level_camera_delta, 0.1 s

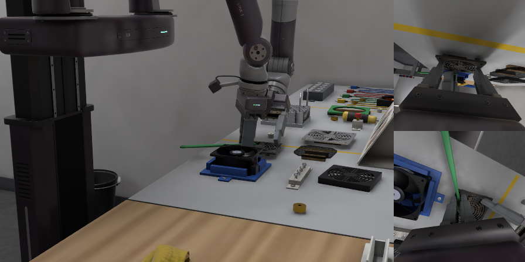R 118 308 1186, -8 99 11, -15 -12 98, 11. L 160 309 1234, -29 70 -65, 91 -1 -41, 71. Base. Camera 1163, 0 23 97, 100 0 0

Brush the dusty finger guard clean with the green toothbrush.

R532502505500500500489 L499508499501500499501 B500500500
